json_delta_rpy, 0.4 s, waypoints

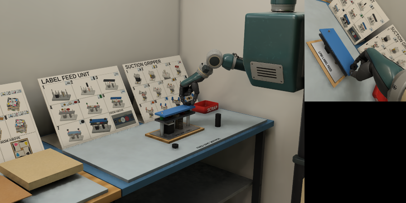R 544 -176 133, 1 -1 -100, 89 45 0, 10, tips 17 29 124, 15 64 125, 7 45 64, -10 42 58, -21 41 52. Base. Camera -529 1175 597, 67 -70 -26, -72 -69 0

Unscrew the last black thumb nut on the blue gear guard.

{"arm": {"position": {"x": 1.1, "y": -0.1, "z": 0.5}, "rotation": {"roll": -0.1, "pitch": 0.3, "yaw": 45.9}, "grip": 0.00, "thumb": {"thumb_x": -2.0, "thumb_y": 13.6, "thumb_z": -3.5}, "index": {"index_x": 2.1, "index_y": -15.0, "index_z": -4.5}, "middle": {"middle_x": 0.0, "middle_y": 0.0, "middle_z": -1.0}, "ring": {"ring_x": -0.5, "ring_y": 0.8, "ring_z": -1.3}, "little": {"little_x": 0.0, "little_y": 1.0, "little_z": -1.0}}, "base": {"forward": -0.1, "left": 0.0, "turn_left": 0.0}}
